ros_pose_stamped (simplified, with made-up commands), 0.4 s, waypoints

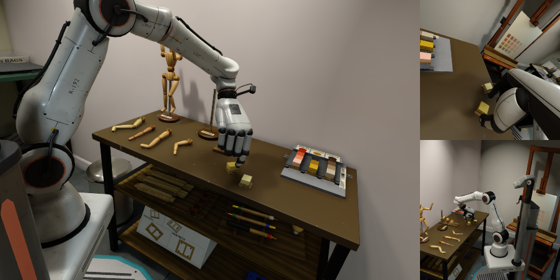R 306 -479 60, 1 0 -100, -96 -28 -1, 31, tips 21 30 177, 21 103 178, 9 62 105, -14 57 94, -30 56 85. Base. Camera -404 -333 450, 90 -7 -43, -3 -99 11
pose: {position: {x: 0.3059, y: -0.4790, z: 0.0605}, orientation: {x: -0.800, y: 0.599, z: -0.004, w: 0.002}}
gripper: {position: 0.0308}
thumb: {thumb_x: 0.0212, thumb_y: 0.0300, thumb_z: 0.1767}
index: {index_x: 0.0211, index_y: 0.1026, index_z: 0.1783}
middle: {middle_x: 0.0090, middle_y: 0.0617, middle_z: 0.1050}
ring: {ring_x: -0.0143, ring_y: 0.0573, ring_z: 0.0938}
little: {little_x: -0.0300, little_y: 0.0557, little_z: 0.0845}
base: {forward: 0.0000, left: 0.0000, turn_left: 0.000}

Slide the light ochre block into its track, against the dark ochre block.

pose: {position: {x: 0.3055, y: -0.4782, z: 0.0558}, orientation: {x: -0.801, y: 0.599, z: -0.003, w: 0.002}}
gripper: {position: 0.0263}
thumb: {thumb_x: 0.0212, thumb_y: 0.0350, thumb_z: 0.1767}
index: {index_x: 0.0211, index_y: 0.0966, index_z: 0.1783}
middle: {middle_x: 0.0088, middle_y: 0.0614, middle_z: 0.1056}
ring: {ring_x: -0.0144, ring_y: 0.0573, ring_z: 0.0931}
little: {little_x: -0.0296, little_y: 0.0556, little_z: 0.0846}
